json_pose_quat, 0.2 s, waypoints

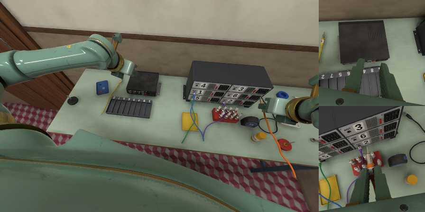R 456 -275 1043, 57 7 -82, 11 -99 -1, 11. L 455 276 1044, 56 -6 -83, -11 -99 0, 27. Base. Camera 107 23 1432, 49 17 -86, 33 -94 0
{"right": {"position": [0.456, -0.275, 1.043], "rotation": [0.019, -0.953, -0.051, -0.298], "gripper": 0.011}, "left": {"position": [0.455, 0.276, 1.044], "rotation": [0.016, 0.955, -0.050, 0.292], "gripper": 0.027}, "base": [0.000, 0.000, 0.000]}

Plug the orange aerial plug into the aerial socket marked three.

{"right": {"position": [0.459, -0.271, 1.039], "rotation": [0.020, -0.953, -0.055, -0.298], "gripper": 0.000}, "base": [0.000, 0.000, 0.001]}
